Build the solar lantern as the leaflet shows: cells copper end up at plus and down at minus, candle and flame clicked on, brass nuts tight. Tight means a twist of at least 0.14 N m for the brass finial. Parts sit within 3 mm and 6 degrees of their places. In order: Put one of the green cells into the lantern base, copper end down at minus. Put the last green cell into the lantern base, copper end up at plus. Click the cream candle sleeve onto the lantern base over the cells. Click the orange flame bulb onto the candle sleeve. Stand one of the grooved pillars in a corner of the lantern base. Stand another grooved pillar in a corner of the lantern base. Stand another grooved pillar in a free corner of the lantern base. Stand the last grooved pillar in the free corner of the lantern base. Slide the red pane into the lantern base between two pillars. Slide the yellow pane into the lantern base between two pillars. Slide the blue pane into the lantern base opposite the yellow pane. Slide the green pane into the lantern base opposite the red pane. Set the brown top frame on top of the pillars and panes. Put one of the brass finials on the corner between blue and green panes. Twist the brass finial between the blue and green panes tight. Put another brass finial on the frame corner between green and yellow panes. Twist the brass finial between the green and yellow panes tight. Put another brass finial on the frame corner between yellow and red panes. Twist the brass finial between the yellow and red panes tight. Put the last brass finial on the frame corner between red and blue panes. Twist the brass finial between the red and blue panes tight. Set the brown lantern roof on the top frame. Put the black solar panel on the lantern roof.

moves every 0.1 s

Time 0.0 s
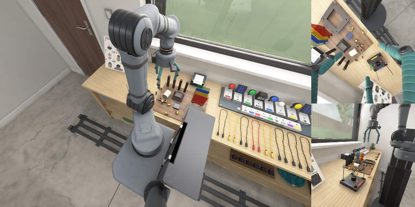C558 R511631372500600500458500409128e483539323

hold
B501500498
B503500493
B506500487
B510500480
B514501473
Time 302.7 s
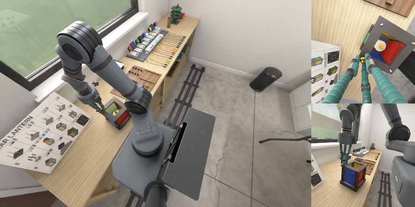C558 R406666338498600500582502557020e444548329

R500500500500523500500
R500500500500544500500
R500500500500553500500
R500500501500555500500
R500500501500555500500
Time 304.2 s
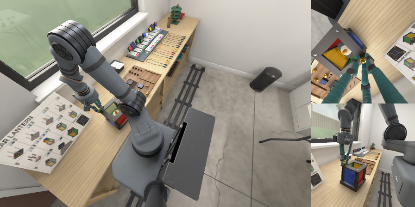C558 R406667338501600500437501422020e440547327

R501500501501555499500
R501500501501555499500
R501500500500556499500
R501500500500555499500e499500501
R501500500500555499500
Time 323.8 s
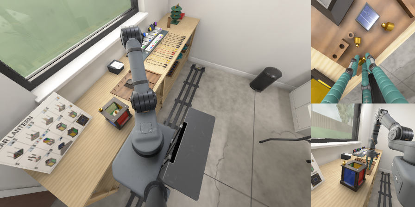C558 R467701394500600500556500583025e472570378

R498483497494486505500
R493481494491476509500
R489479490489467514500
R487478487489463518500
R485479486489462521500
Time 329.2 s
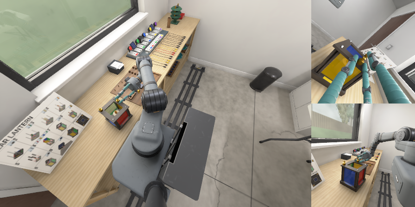C558 R432666358443500418500400500039e481615390

R500485499
R500472500
R500464500501500501500e504468495
R500467500507499503500
R501476500514498507497
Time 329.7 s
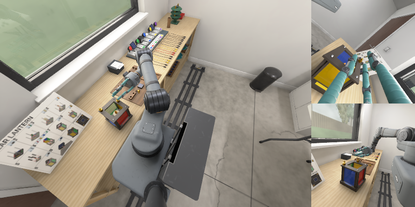C558 R432652358443503418502400495040e482600388

R500485500525497512500
R500492500535494517500
R500495500540490519500
R500496500541487518500
R500496499540484517500
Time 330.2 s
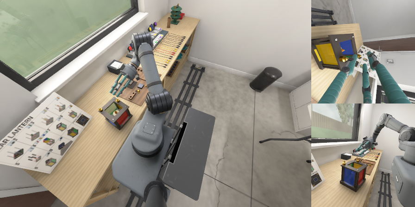C558 R432647358448539424534428440037e483574377

R500496499540480515500
R499497499539477513500
R499498499537474512500
R499501498535471510500
R499503498534468507500
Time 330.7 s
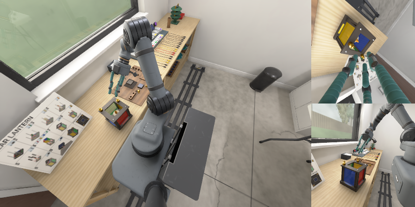C558 R431646357464576446577492436037e482554356

R499506498532466505500
R499507499531464502500
R500508501529463499500
R500508502526462497500
R501508502522465495500e491496480
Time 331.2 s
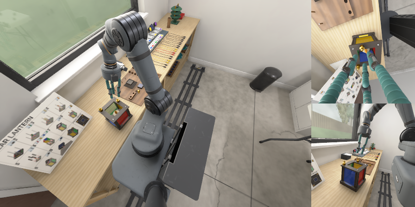C558 R431650357487597480599514504037e478546339

R501506502518469493500e491499484
R501504502513477494500
R500503501508485496500
R500502501504493498500
R500501500501498499500
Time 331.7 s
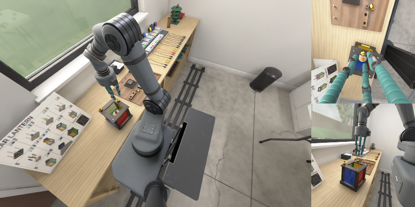C558 R431652358500600500590500543037e474545334

hold
R501500500500500500500
hold
hold
R500508499
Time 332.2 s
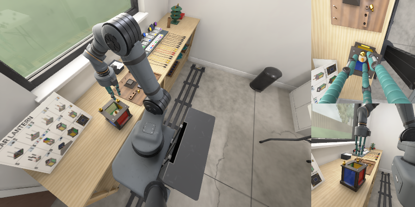C558 R431652358500600500590500543037e474545334

R500517499
R499525499
R499529499
R500525499
R500517500500500501500
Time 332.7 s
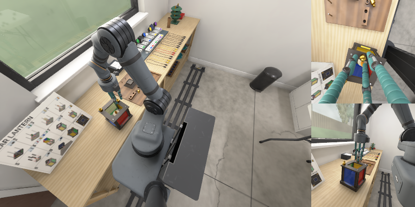C558 R431664357500600500590500543037e468549337

R501508500
R501502500
R500500500
hold
R500500500500500500464
hold
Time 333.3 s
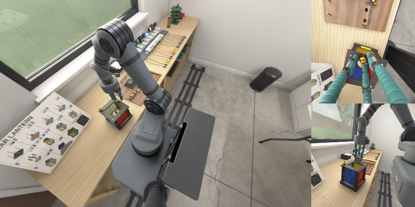C558 R431667357499600500590501543036e467550338

hold
hold
hold
hold
hold
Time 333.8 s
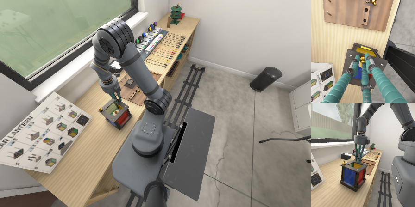C558 R431667357499600500590501543021e467550338

hold
hold
hold
R499494500
R498490501
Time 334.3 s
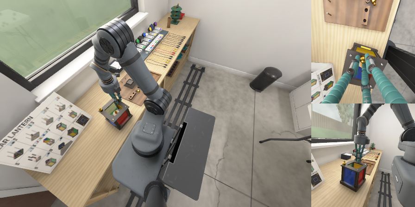C558 R431666357499600500590501543020e468550337

R492491505
R486495508
R481498510
R481500511
R487501508
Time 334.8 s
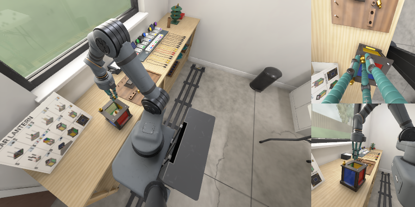C558 R424663361500600499590501543020e463551340

R493501504
hold
R499500500
R500502500
R500505500
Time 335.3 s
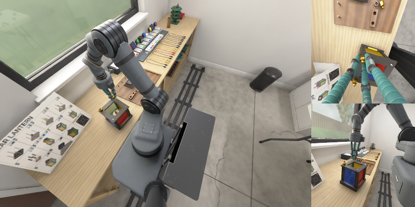C558 R422664362499600500590501543020e462552341

R500506500
R500505500
hold
hold
R500501501501524500500
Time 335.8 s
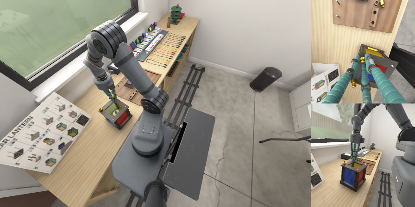C558 R422666362500600499590501543020e461553341

R500501501501548500500
R500501501501556500500
R500501501501556500500e501502499
R500501501501556500500
R500501501501557500500
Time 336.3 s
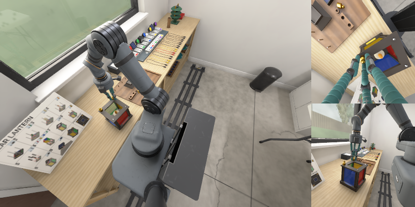C558 R422666362500600500585500448020e461553341

R500501501501557500500
R500501501501557500500
R500501501501556499500
R500501501501556499500
R500501501501557499500e501503499
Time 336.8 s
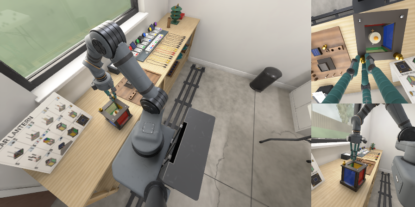C558 R422666362500600500495500400020e460552341

R500501501501557499500
R500501501501557500500
R500501501501557499500
R500501501501557499500
R500501501501556500500
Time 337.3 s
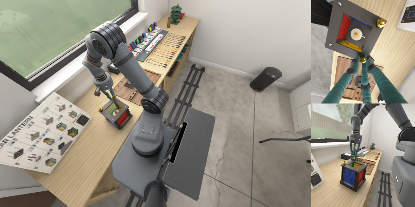C558 R422666362501600500410501457020e460553341

R501501501500556500500
R501501501500557499500
R500501500501557499500
R500501500501557499500e501502499
R500501500500557499500
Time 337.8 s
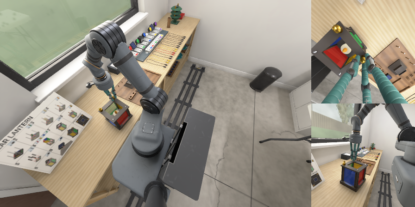C558 R422666362501600499419501558020e460553341

R500501500500557500500
R500501500500556500500
R500501500500556500500
R500501500500557500500
R500501500500553500500
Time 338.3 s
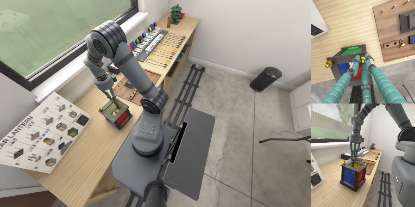C558 R422666362500600499501501600020e460553341

R500501500500533500500
hold
R500501500500502500500
hold
hold
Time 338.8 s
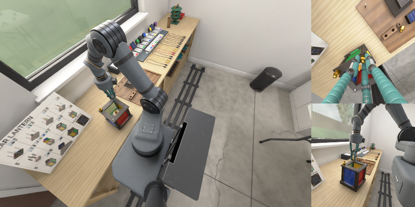C558 R422666362499600499541501591020e460552341

R500501500500499499511
hold
hold
hold
R500500500500496501500
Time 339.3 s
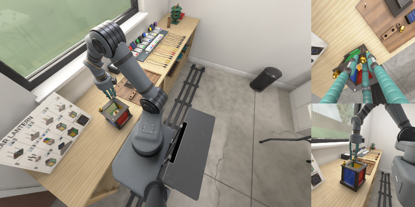C558 R422666362500600499541501591031e460552341

R500500500500475501500e503503500
R500500500500453500500
R500500500500444500500
R499500500500442500500
R500500500499441500500
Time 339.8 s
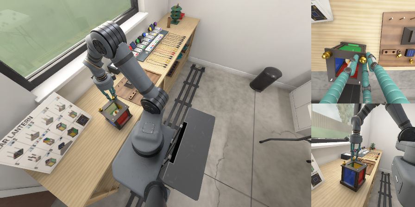C558 R422666362500600499473501596031e460553341

R500499500499441500500
R500499500500442500500
R500500500500442500500
R500500500500442500500e502502499
R500500500499442500500
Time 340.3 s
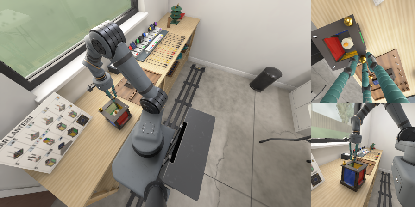C558 R422666362501600500400501508031e460553341

R501500500499442500500
R500500501500442500500
R499500500500441500500
R500500500499441500500
R500500500499442500500
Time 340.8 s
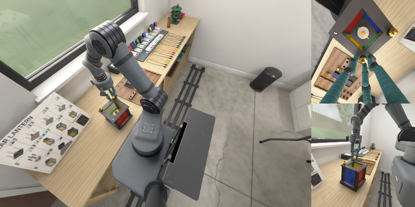C558 R422666362501600501439501421031e460552341

R500500500500442500500
R500499500500442500500
R500499500500442500500e502502500
R500500500500441500500
R500500500500441500500
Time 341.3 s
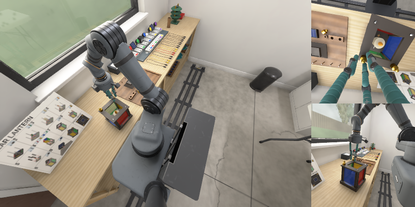C558 R422666362500600501543501410031e461552341

R500500500499442500500
R500500500499442500500
R500500500500442500500
R500500500500446500469
R500500500500466500500
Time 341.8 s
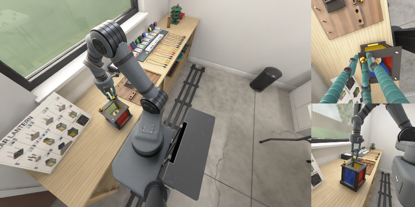C558 R422666362499600500600501506031e460552341

R500500500500488500500
R500500500
hold
hold
hold
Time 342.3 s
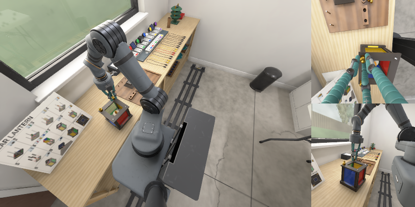C558 R422666362499600499599501517021e460552341

hold
R500500501501504500500
R500500501501524500500e502503499
R500500501501546500500
R500500501501556500500
